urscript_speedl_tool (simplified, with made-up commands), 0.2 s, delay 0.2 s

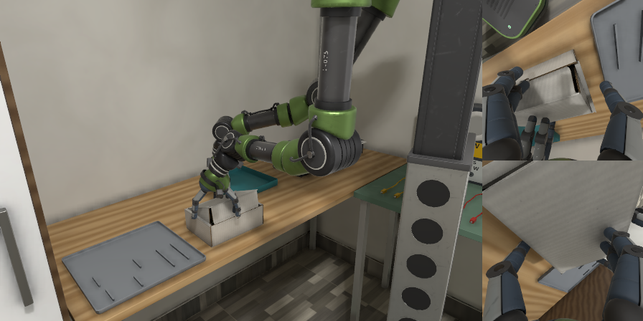R -93 552 1142, -2 85 -52, 30 -49 -82, 111, tips 0 -61 148, 12 69 146, -12 67 147. L -97 544 1009, -2 99 12, -99 0 -16, 115, tips 0 68 146, 12 -67 147, -12 -60 148. Base. Camera 653, -1 35 94, 100 3 0

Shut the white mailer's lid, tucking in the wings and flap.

right: speedl(in_tool([0.000, 0.002, 0.002, 0.00, 0.00, 0.00]), a=5)
right: rq_move(58)
right: set_thumb([0.000, -0.016, -0.005])
right: set_index([0.000, 0.000, 0.000])
right: set_middle([0.000, 0.000, 0.000])
left: speedl(in_tool([0.012, -0.004, -0.003, 0.00, 0.04, 0.01]), a=5)
left: rq_move(17)
left: set_thumb([0.000, 0.000, 0.000])
left: set_index([0.000, 0.000, 0.000])
left: set_middle([0.000, -0.005, -0.002])
set_base([0.000, 0.000, 0.00])
